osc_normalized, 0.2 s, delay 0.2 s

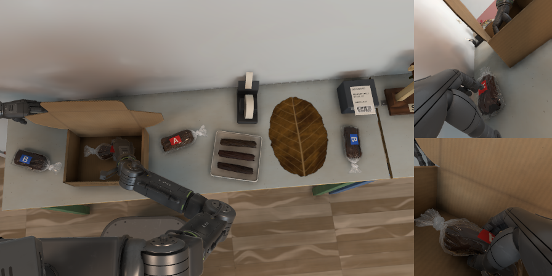R 421 29 26, 10 44 -89, 99 5 14, 26, tips 14 18 105, 18 57 106, 4 57 105, -11 51 102, -23 53 92. L 536 303 55, 4 -26 -97, -16 95 -26, 81, tips 13 11 103, 18 -85 105, 3 -89 105, -11 -90 102, -24 -88 86. Base. Camera 131 -302 1231, 26 1 -96, -2 -100 -1

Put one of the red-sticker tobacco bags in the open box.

[0.000, 0.000, 0.000, 0.000, 0.000, 0.000, 0.78, -0.004, -0.008, -0.001, 0.000, 0.000, 0.000, 0.000, 0.000, 0.000, 0.000, 0.000, 0.000, 0.000, 0.000, 0.000, 0.003, -0.002, -0.002, 0.000, 0.000, 0.000, -1.00, 0.000, 0.000, 0.000, 0.000, 0.000, 0.000, 0.000, 0.000, 0.000, 0.000, 0.000, 0.000, 0.000, 0.000, 0.000, 0.000, 0.000, 0.000]
